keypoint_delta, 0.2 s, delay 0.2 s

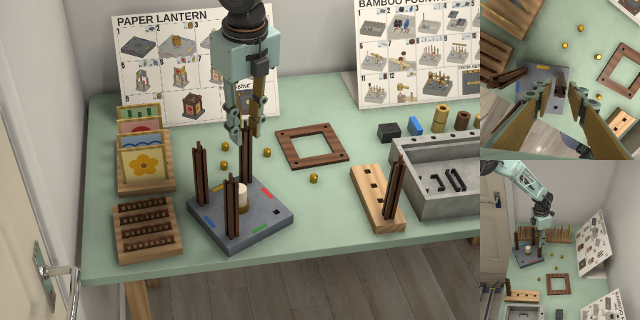R 4 832 1048, 0 100 0, 83 0 56, 36. Base. Camera 1019, -1 66 75, 100 1 0

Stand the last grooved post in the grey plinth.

R500459500 B500500500
